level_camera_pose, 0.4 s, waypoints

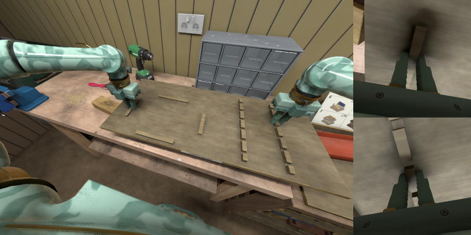R 406 379 295, 1 100 -1, 96 -1 -29, 15. L -205 380 383, 1 100 0, 96 -1 -29, 15. Base. Head 17 50. Camera 523, 0 77 64, 100 0 0
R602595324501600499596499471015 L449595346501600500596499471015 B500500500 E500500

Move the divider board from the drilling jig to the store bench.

R599598324501600499596499471000 L446599347501600500596499471000
